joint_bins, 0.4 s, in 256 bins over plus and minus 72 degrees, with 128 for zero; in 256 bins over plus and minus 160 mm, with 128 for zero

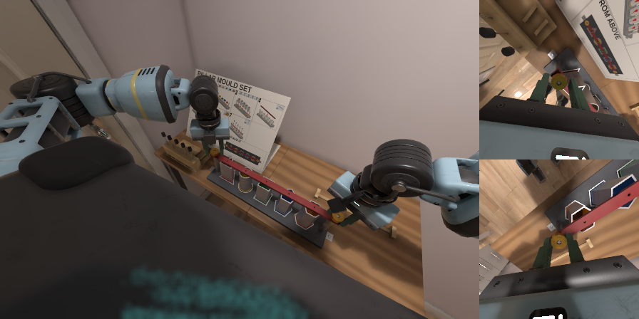R joints 108 35 -100 119 -91 82 -68, 379 -118 133, -1 0 -100, 46 89 0, 28. L joints 99 61 -89 116 86 -87 -94, 418 290 133, 0 0 -100, 51 -86 0, 38. Torso joints 484. Base. Head 28 51. Camera 123 35 552, 56 30 -77, 47 -88 0

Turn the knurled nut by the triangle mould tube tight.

127 128 129 128 127 128 211 38 127 128 129 128 127 127 212 89 128 128 128 128 128 128
